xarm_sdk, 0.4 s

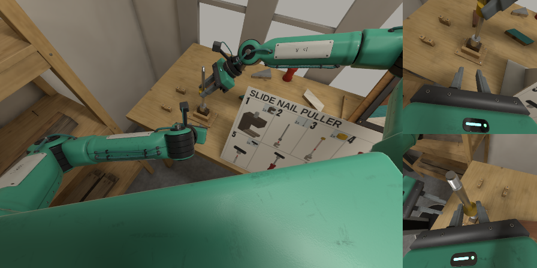R 570 -96 170, 5 72 -69, 100 -7 -1, 31. L 460 -46 95, 66 -27 -71, -37 -93 1, 30. Base. Camera 121 -13 636, 49 -8 -87, -17 -99 0
right.set_servo_cartesian([570.0, -95.9, 169.8, -179.4, -46.2, 85.4])
right.set_gripper_position(237)
left.set_servo_cartesian([459.6, -45.9, 95.5, 179.3, -45.2, -21.3])
left.set_gripper_position(235)
base.move(0.0, 0.0, 0.0)

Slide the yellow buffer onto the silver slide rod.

right.set_servo_cartesian([569.7, -97.5, 103.1, -179.3, -45.8, 85.3])
right.set_gripper_position(162)
left.set_servo_cartesian([459.8, -45.8, 95.1, 179.3, -45.1, -21.3])
base.move(-0.1, 0.0, 0.0)
